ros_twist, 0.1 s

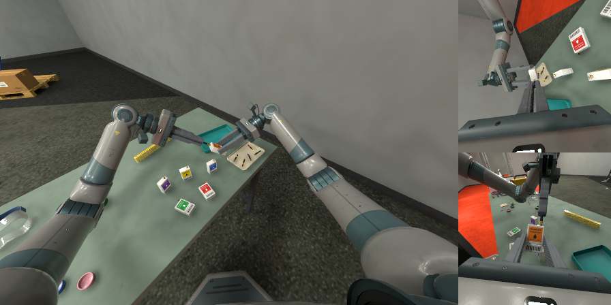R 613 0 160, -30 86 -41, 95 23 -21, 44. L 615 80 198, 8 -83 -55, -19 53 -83, 6. Camera 137 -6 611, 70 -5 -71, -7 -100 0

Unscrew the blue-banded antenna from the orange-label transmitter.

right_twist: {linear: {x: 0.000, y: 0.000, z: 0.000}, angular: {x: 0.00, y: 0.00, z: 0.00}}
right_gripper: {position: 0.034}
left_twist: {linear: {x: 0.000, y: 0.000, z: 0.000}, angular: {x: -0.17, y: 1.78, z: 1.19}}
left_gripper: {position: 0.000}
